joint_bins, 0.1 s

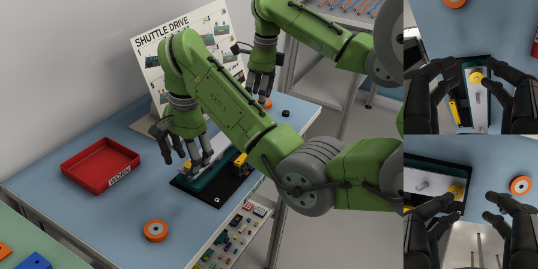R joints 3 -28 84 50 50 -134 124, 464 -217 984, 0 0 -100, 22 -98 0, 46, tips 18 -32 146, 18 30 147, -18 27 147, -18 -27 147. L joints -10 -16 59 72 64 -152 -113, 463 126 983, 0 -1 -100, 99 -13 1, 44, tips 19 30 146, 18 -30 147, -18 -26 147, -18 26 147. Torso joints 813. Base. Camera 75 637 1530, 45 -67 -59, -82 -57 2

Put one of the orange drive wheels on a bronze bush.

137 139 115 130 128 128 79 107 128 127 128 128 128 128 128 129 128 128 127 128 141 127 122 133 125 132 117 121 128 128 128 128 128 128 128 127 128 128 129 128 128 128 128 128
